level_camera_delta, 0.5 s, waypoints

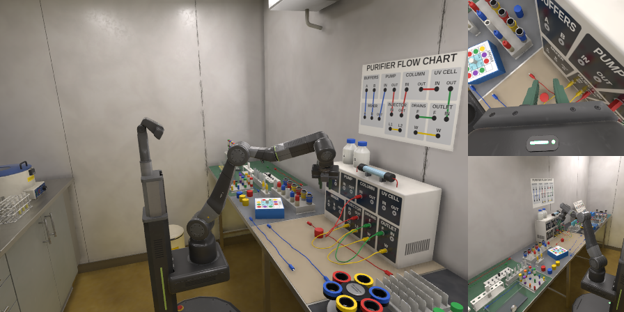R 404 449 1208, 19 86 47, 93 -1 -37, 29. Base. Camera 683, -1 23 97, 100 4 0

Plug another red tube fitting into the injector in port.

R457604571500431501500 B500500500
